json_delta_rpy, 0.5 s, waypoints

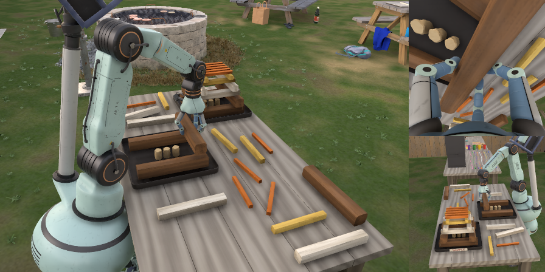R 365 91 110, 0 0 -100, 97 -26 0, 40, tips 0 -41 147, 16 15 143, -16 15 143. Base. Camera -246 -858 763, 49 70 -52, 82 -57 2

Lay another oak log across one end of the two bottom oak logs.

{"arm": {"position": {"x": 2.5, "y": -0.9, "z": -22.8}, "rotation": {"roll": 0.1, "pitch": 0.1, "yaw": 0.0}, "grip": 0.18, "thumb": {"thumb_x": 0.0, "thumb_y": 31.0, "thumb_z": -11.5}, "index": {"index_x": 1.0, "index_y": -18.5, "index_z": -4.0}, "middle": {"middle_x": 0.0, "middle_y": -18.5, "middle_z": -4.0}}, "base": {"forward": -0.1, "left": -0.1, "turn_left": 0.0}}
